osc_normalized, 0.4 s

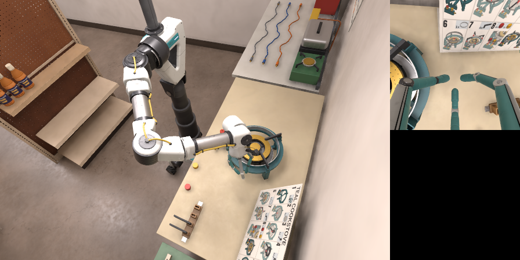R 553 -252 179, 26 -19 -95, -45 -89 6, 26, tips 0 -20 199, 17 10 199, -17 10 199. Base. Camera 724 -667 1222, -41 41 -82, 83 54 -14

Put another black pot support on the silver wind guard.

[-0.253, -0.516, -0.056, -0.020, 0.007, 0.233, 0.70, 0.000, 0.000, 0.000, 0.000, 0.000, 0.000, 0.000, 0.000, 0.000, 0.000, 0.000, 0.000]
